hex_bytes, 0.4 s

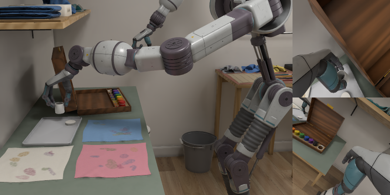R -34 343 2138, 1 100 0, -98 1 -19, 62, tips 21 2 153, 21 114 155, 8 55 93. L -404 459 1444, -1 100 0, 100 1 2, 34, tips 21 -28 153, 30 -83 155, 6 -83 154. Base. Camera 553, 0 29 96, 100 0 0

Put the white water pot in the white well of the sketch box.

8008008008008008007AC8008008008008008008008008007F0B586A77F77FB788D7480D7F380080680C80080880D7FC800800800
